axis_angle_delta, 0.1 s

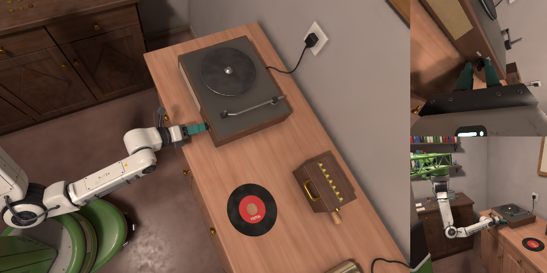R 605 -476 52, 67 -67 -31, -4 -45 89, 28. Camera 291 -561 846, 34 6 -94, 37 -93 7

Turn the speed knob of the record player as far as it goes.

position: 0.4 -0.4 -0.2; rotation: -0.57 -0.11 -0.82 0.1; gripper: 0.8
